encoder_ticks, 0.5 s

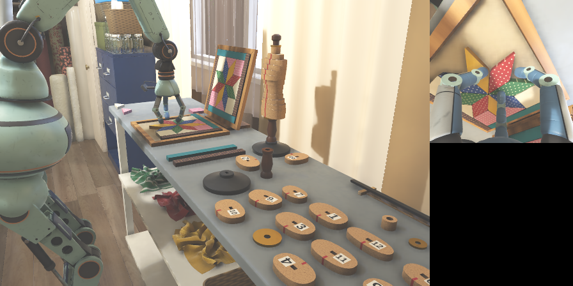R joints -3 35 114 -1 24 -18, 430 21 35, 0 0 -100, 93 37 0, 54, tips 0 -35 147, 30 18 146, -31 17 146. Torso joints 286. Base. Camera 22 -1235 394, 41 85 -33, 90 -43 -1
2018,2441,3350,2038,2316,1843,54,0,-35,147,30,18,146,-31,17,146,286,0,0,2048

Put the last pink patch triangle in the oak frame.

1991,2415,3364,2030,2329,1883,48,0,-31,147,27,16,146,-27,16,146,286,0,0,2048
